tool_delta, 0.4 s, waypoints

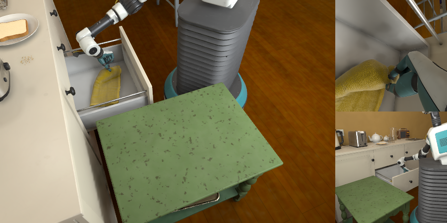R -340 949 1034, 28 94 -18, 5 17 98, 0, tips 10 35 125, 17 49 125, 6 45 63, -10 43 56, -22 42 51. Camera 1383, 0 80 60, 100 0 0

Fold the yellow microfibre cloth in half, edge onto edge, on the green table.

R493488533500511502500t506514496i503486494m500500500r500500500l500500500
